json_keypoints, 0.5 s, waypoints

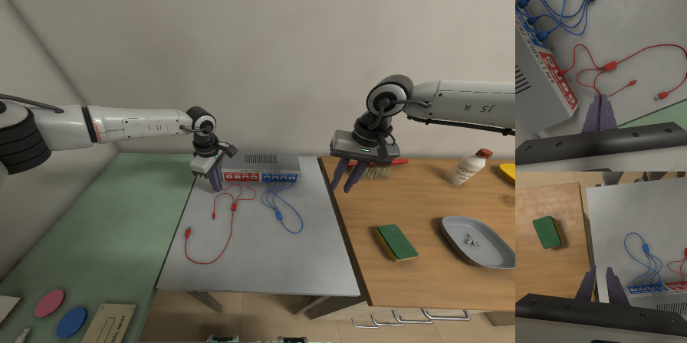R 473 -236 139, 0 0 -100, 26 97 0, 25. L 538 149 47, 0 0 -100, -95 30 0, 5. Base. Head 1 46. Camera 151 1 528, 70 1 -72, 1 -100 0
{"right": {"points": [472.9, -236.7, 259.4, 466.7, -258.3, 139.4, 478.4, -214.5, 139.5]}, "left": {"points": [538.4, 148.8, 167.4, 526.6, 152.2, 47.4, 550.1, 144.9, 47.4]}, "base": [0.0, 0.0, 0.000], "head": [0.013, 0.799]}

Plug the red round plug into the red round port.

{"right": {"points": [472.9, -236.7, 259.3, 466.7, -258.3, 139.3, 478.4, -214.5, 139.4]}, "left": {"points": [545.2, 107.0, 166.0, 541.8, 116.7, 46.0, 547.8, 97.3, 46.0]}, "base": [0.2, 0.0, 0.000]}
